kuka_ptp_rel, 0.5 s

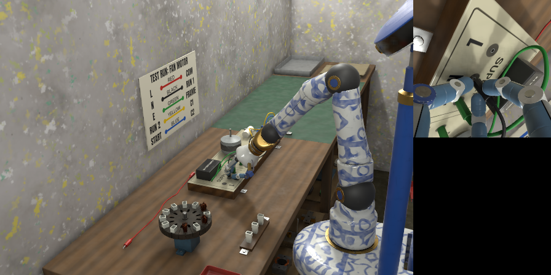R joints 49 9 30 132 87 8 -105, 524 -122 62, 66 -3 -75, 75 2 66, 12, tips 0 -21 146, 11 3 144, -10 1 143. Torso joints 404. Base. Camera -85 1209 866, 42 -81 -41, -90 -44 -6

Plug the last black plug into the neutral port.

PTP_REL {A1 -13.99, A2 -1.26, A3 -14.79, A4 -1.04, A5 -13.65, A6 2.74, A7 15.09}
GRIP(0.0)
SET_index({index_x 13.3, index_y 3.5, index_z 8.2})
SET_middle({middle_x -13.6, middle_y 1.7, middle_z 7.3})
